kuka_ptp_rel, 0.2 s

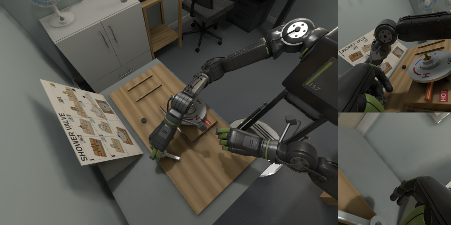R joints 53 32 -34 80 42 -61 2, 674 -227 82, 27 -1 -96, 90 35 25, 56, tips 15 11 124, 24 82 126, 6 82 125, -10 40 66, -21 39 60. L joints 86 27 -90 108 55 -33 48, 461 -111 149, 8 -44 -89, -56 72 -41, 21, tips 17 -21 106, 17 -72 107, 6 -43 74, -10 -40 66, -22 -39 59. Torso joints 394. Camera 707 -55 720, -22 -41 -88, -81 58 -7

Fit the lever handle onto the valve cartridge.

R: PTP_REL {A1 0.03, A2 -0.07, A3 0.01, A4 -0.12, A5 -0.02, A6 0.02, A7 -0.06}
R: GRIP(56.3)
L: PTP_REL {A1 0.01, A2 0.00, A3 -0.04, A4 -0.08, A5 0.09, A6 0.07, A7 -0.08}
